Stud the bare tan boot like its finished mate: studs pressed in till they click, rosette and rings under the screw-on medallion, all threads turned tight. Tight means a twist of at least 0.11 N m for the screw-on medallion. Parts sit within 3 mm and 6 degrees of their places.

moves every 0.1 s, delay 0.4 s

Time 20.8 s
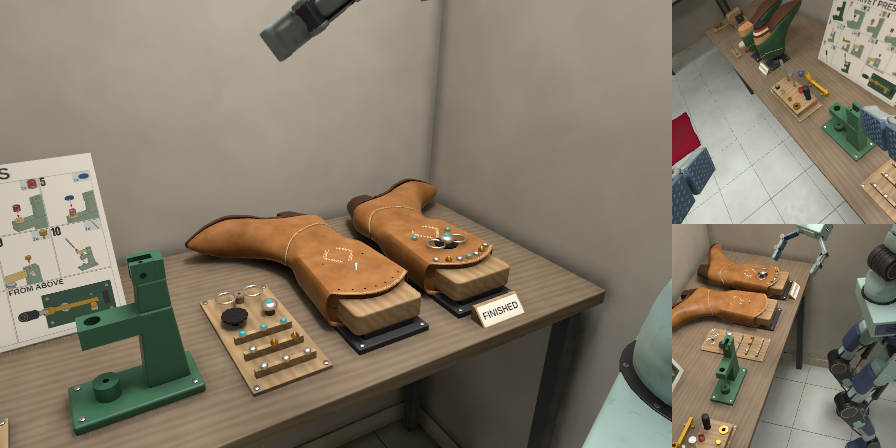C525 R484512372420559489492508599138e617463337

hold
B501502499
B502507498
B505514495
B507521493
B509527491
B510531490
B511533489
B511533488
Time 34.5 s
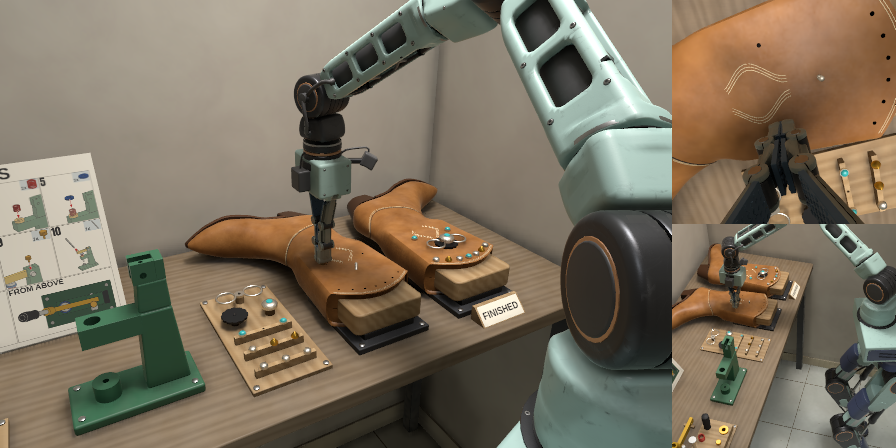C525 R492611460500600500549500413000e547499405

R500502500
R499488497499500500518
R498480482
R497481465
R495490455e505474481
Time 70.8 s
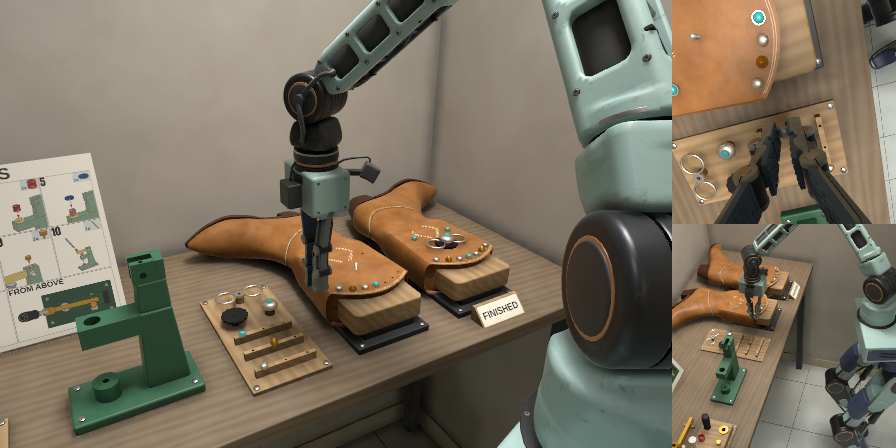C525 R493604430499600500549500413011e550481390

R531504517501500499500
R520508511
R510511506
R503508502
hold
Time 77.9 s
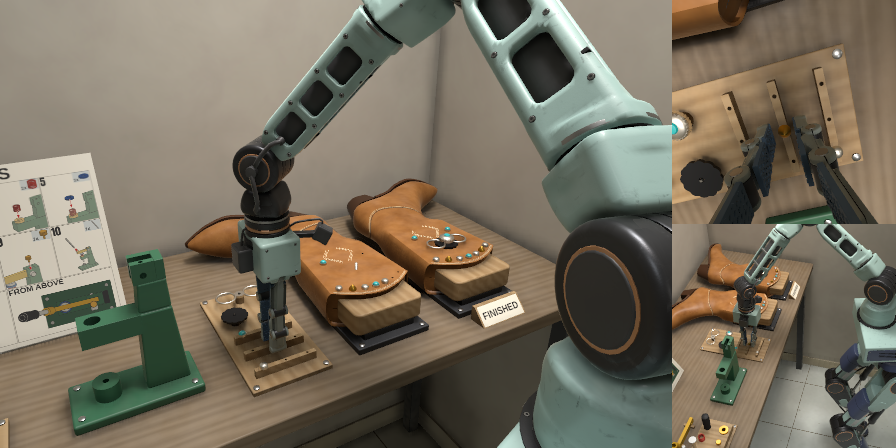C525 R474625420500600500549501413018e532493397

R500498500
R500490500
R500478500
R503464501
R508458504
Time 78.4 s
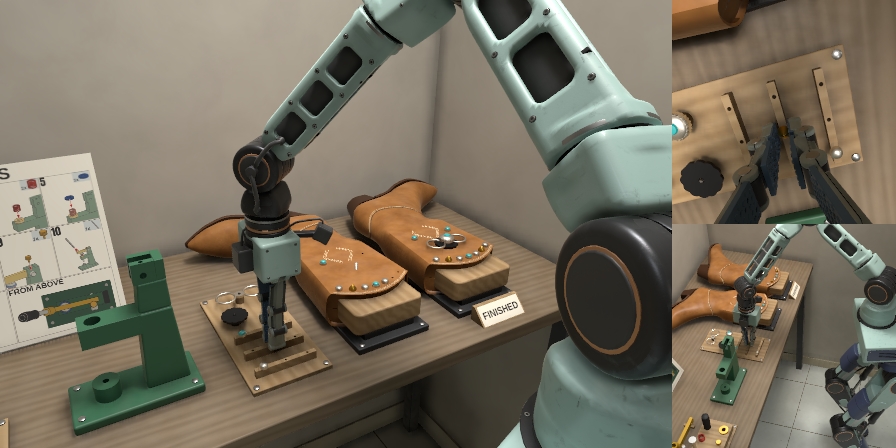C525 R474625420500600500549500413011e532493397

R520463512
R534476520
R542489525
R545497526
R545500527
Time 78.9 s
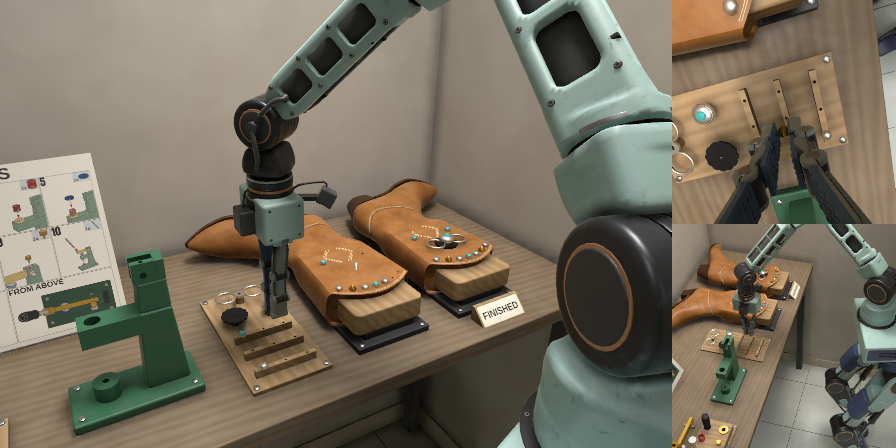C525 R476608422499600501549501413011e538485392

R546500528e528502503
R546500527e528503504
R544501526e524504503
R539502523e520504502
R532504519e515505503
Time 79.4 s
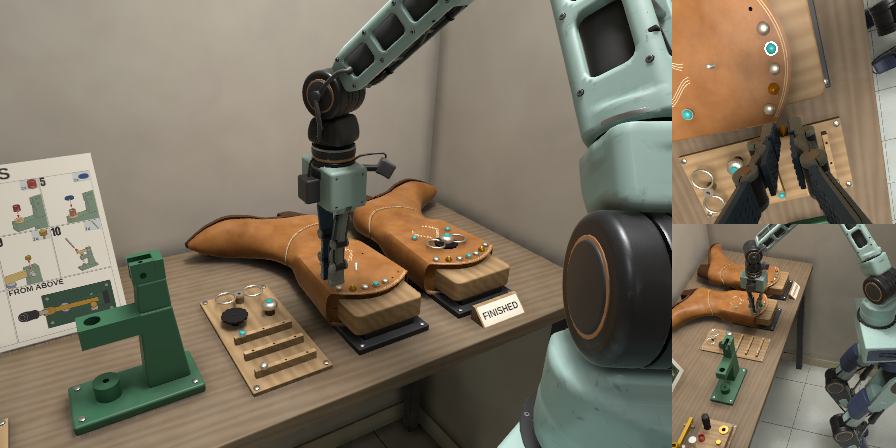C525 R500604435499600500549500413011e553481390

R520508512e509506504
R509511506
R503508502
hold
hold
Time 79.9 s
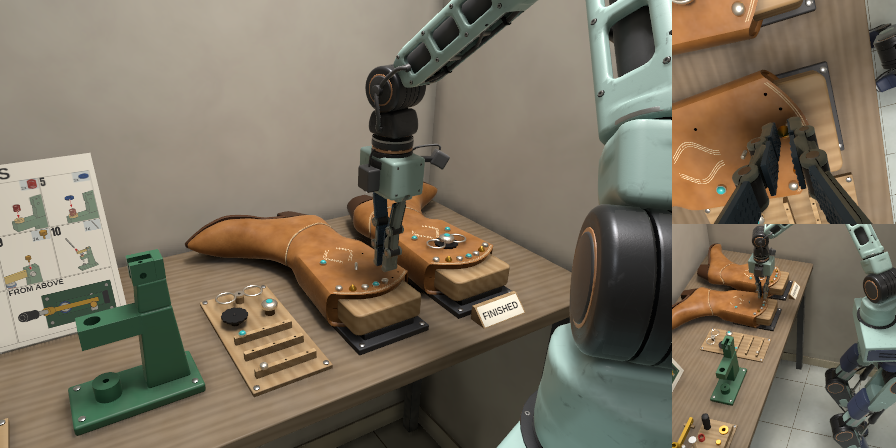C525 R520605447499600500549500413011e566483392

hold
R501503501
R503505502
R502505502
hold
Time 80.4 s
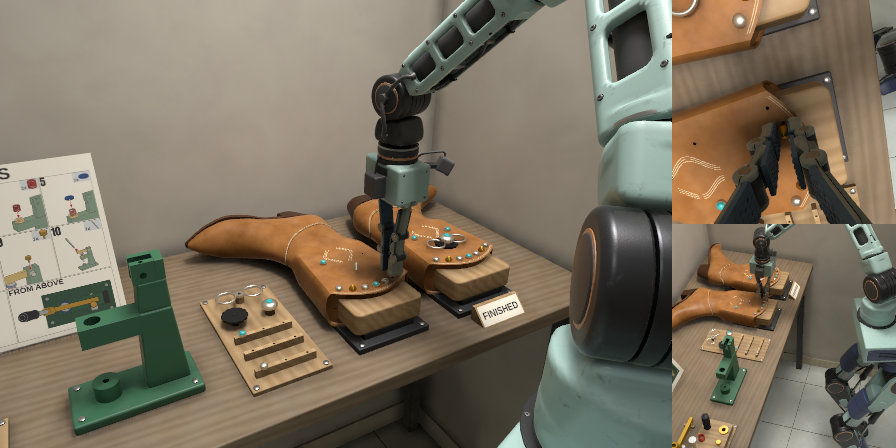C525 R522608448500600500549500413011e567485393

R500501499
R501501499
R501501500
R500501501
R499503501
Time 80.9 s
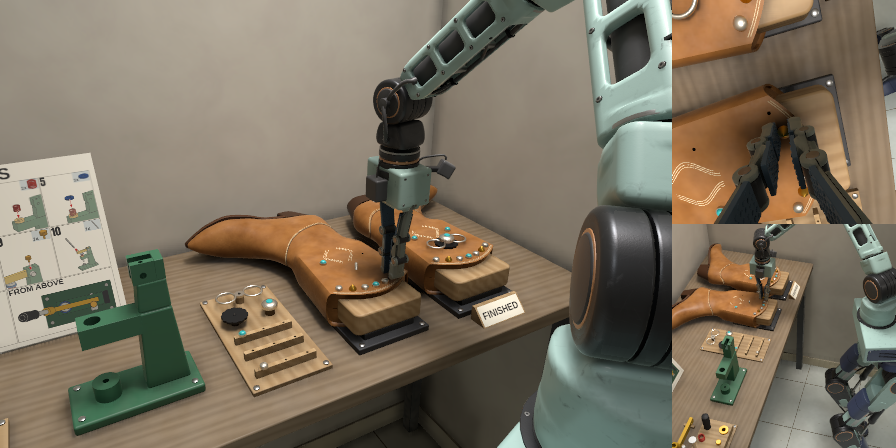C525 R522610448499600500549500413011e567486394

R499504500
R500503500
hold
hold
R500500500500500500510
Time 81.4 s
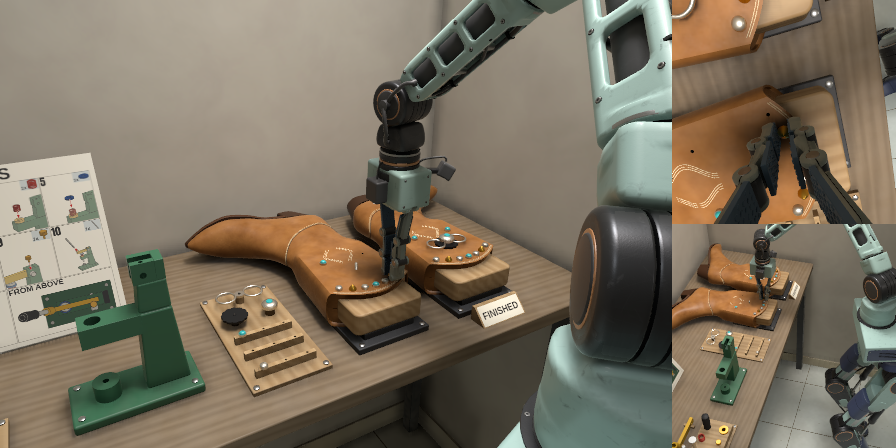C525 R523611448500600500549500413011e567487394

R500500500500500500507
hold
hold
R499497500
R499491499
R500490500500500500481
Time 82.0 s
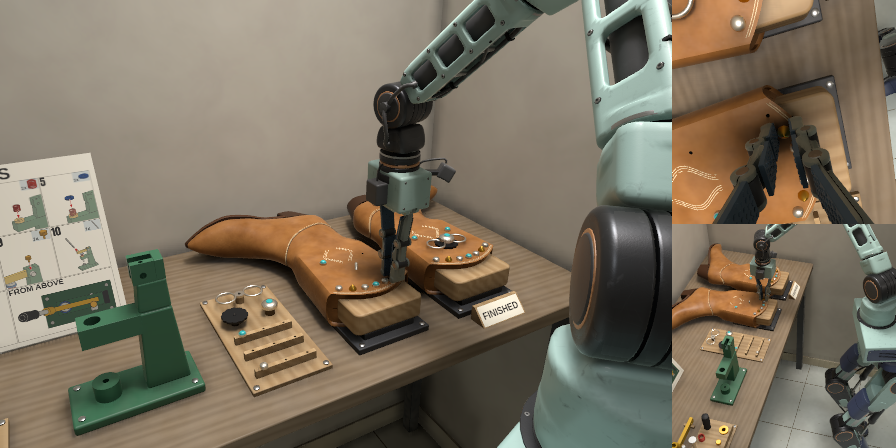C525 R523611448499600500549500413018e567487394

hold
R500499500
hold
R500503500
R500511501
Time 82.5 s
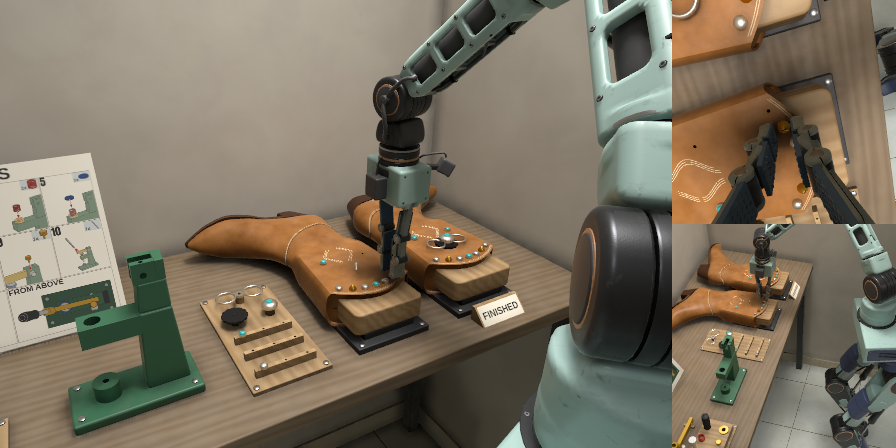C525 R522609448499600500549500413017e567485393

R500515501
R500516500
R500518500
hold
hold
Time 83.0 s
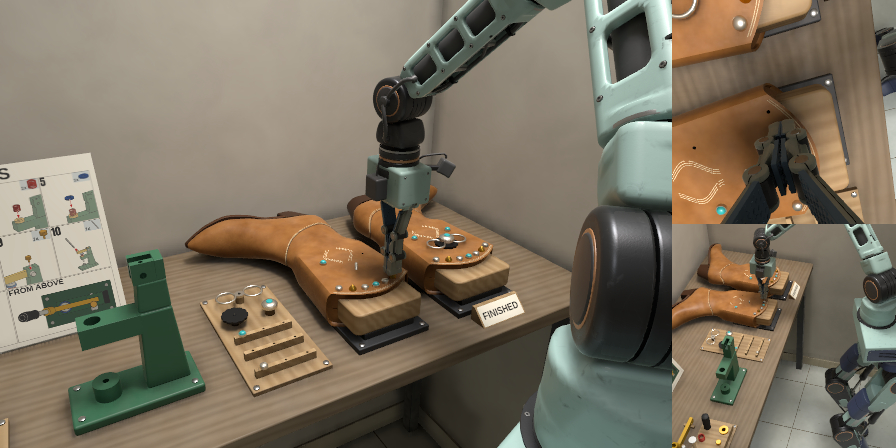C525 R522609448500600500549500413000e567486394

R500502500
R497489497499500500518
R485483487
R472485475
R464494470
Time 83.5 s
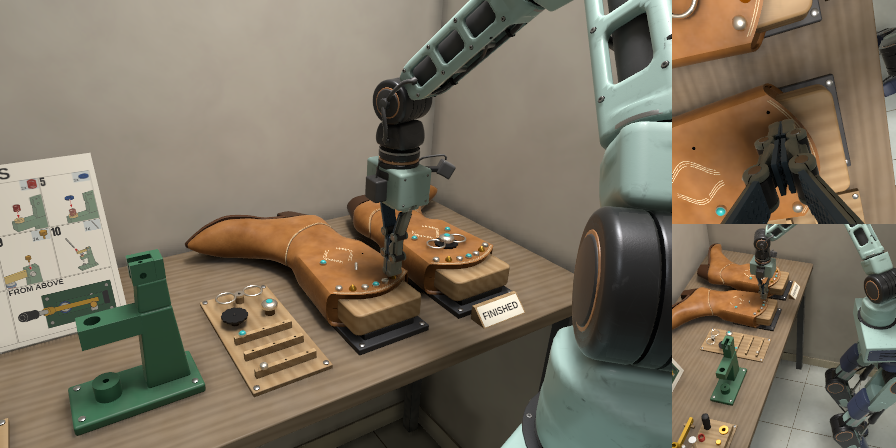C525 R522610448500600501549501413000e566486394

R463499469
R464500469e481494496
R463500469e481496497
R463500469e479497496
R463500469
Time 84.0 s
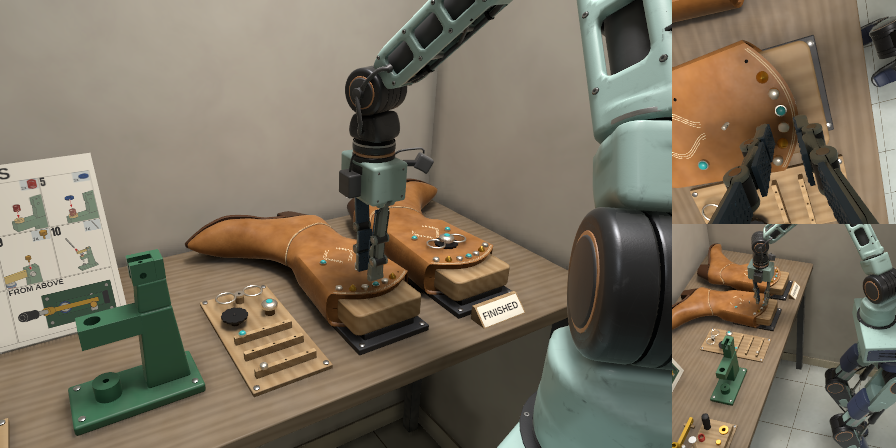C525 R510604438500600501549501413024e561481389

R463500468
R464501469
R463504469
R465510470
R474524478
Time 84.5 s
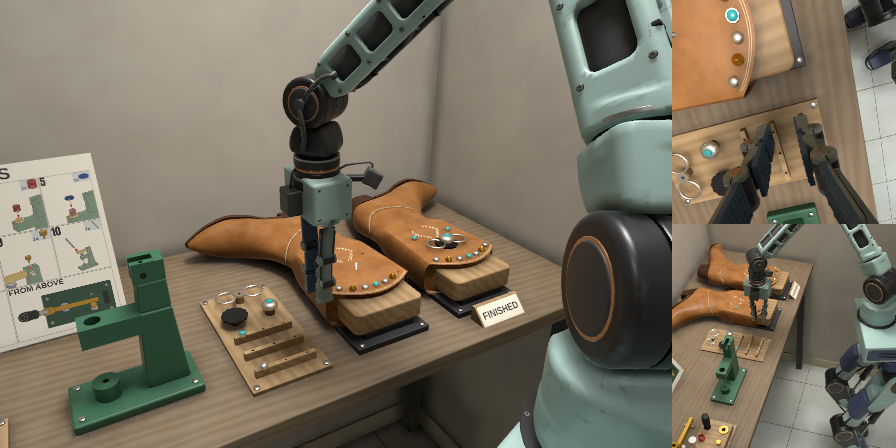C525 R490604421500600501549501413024e549478387

R484535486
R492534494
R497525499
R500513500
hold
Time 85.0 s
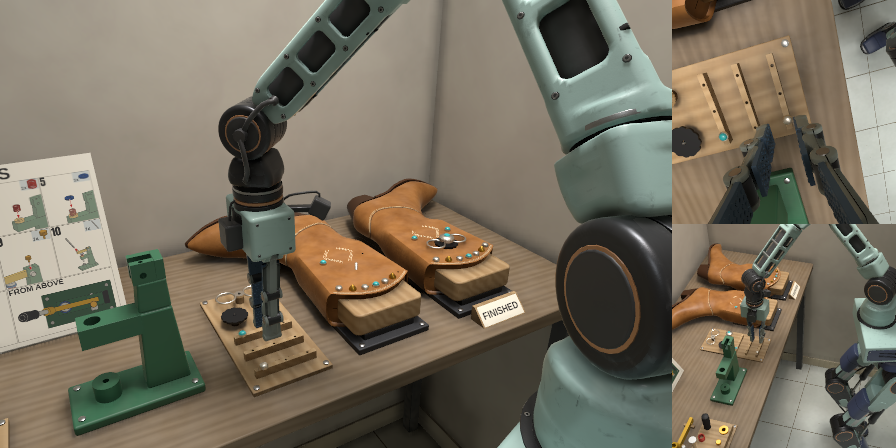C525 R473612407500600501549500413024e535480386

hold
hold
R500508501
R500514501
R500511500
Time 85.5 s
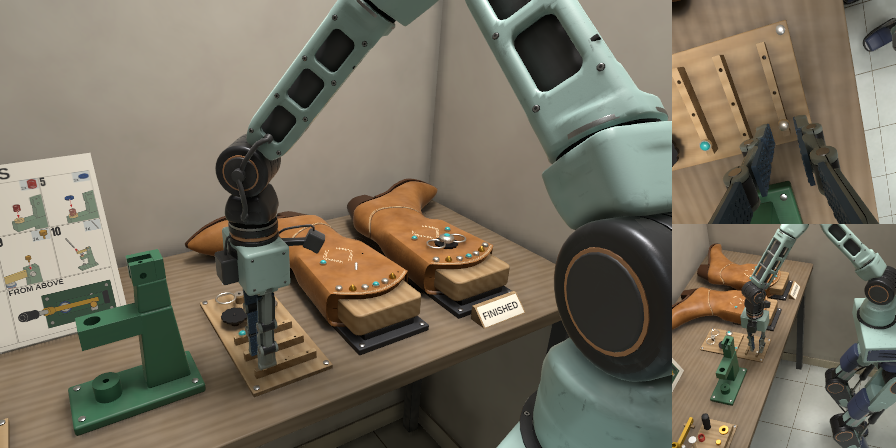C525 R472621406500600500549500413024e529486390

R500504500
hold
R500500500
R500500500500500500476
hold
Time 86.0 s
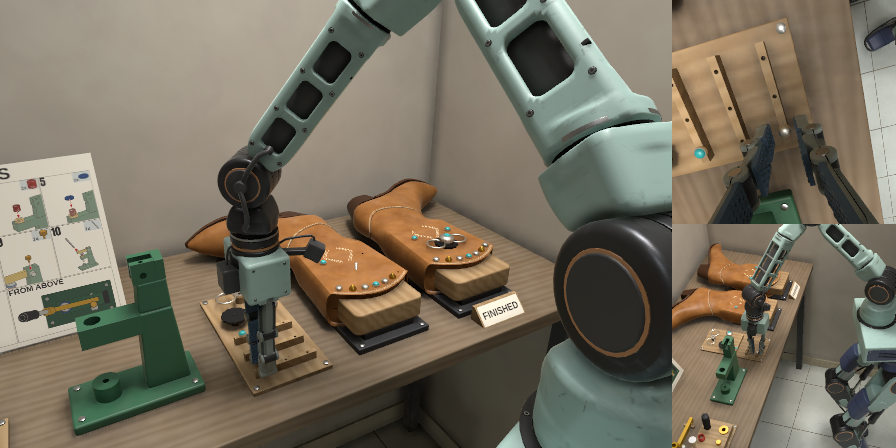C525 R472625406500600500549500413024e528488391

hold
hold
hold
hold
R500498500
R500489500
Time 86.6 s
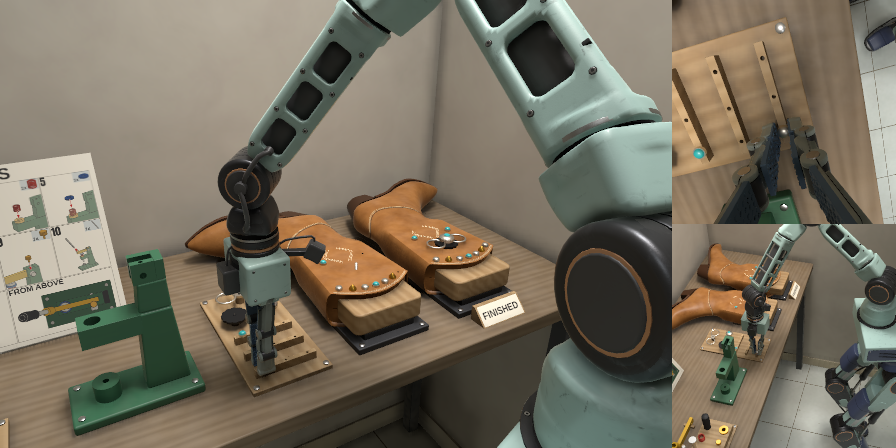C525 R472625406500600500549500413011e527488391

R501478500e512490495
R503466502
R506460505
R515464513
R525474522
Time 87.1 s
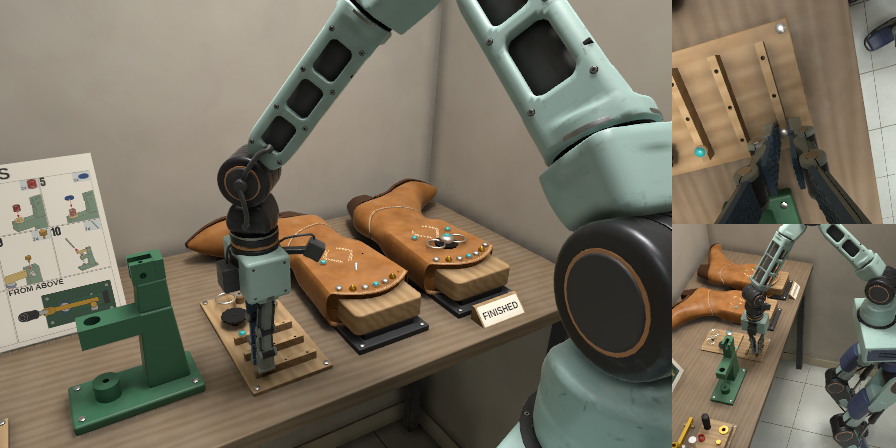C525 R472623406500600500549500413011e528487390

R531487528
R534497531
R535500532
R536500533
R536500533
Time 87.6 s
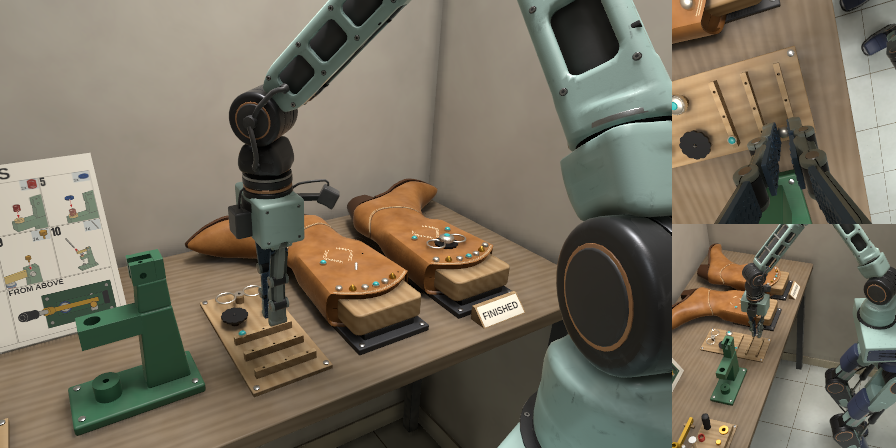C525 R476606410500600501549501413011e540478385

R535501532e522506508
R535500531e522507507
R535500532e520507506
R535500532e519507506
R535500531e518508507
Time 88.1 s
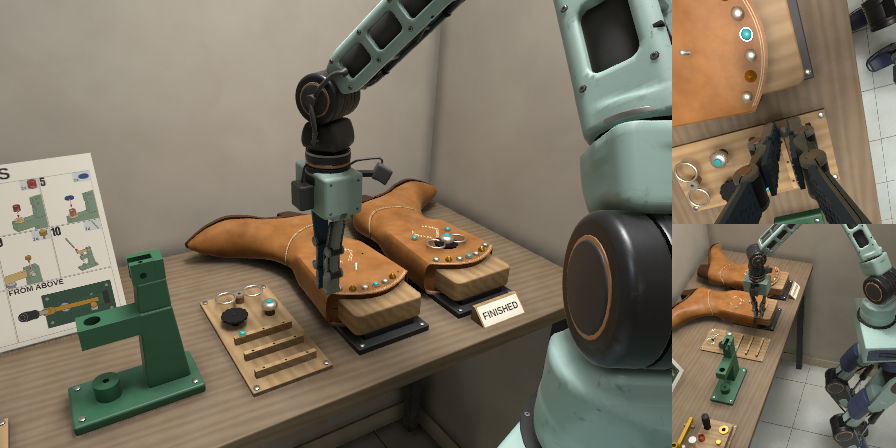C525 R497604428499600500549500413011e553479388

R531502528e516509507
R526504523
R517508515501500499500
R508510508
R502507503
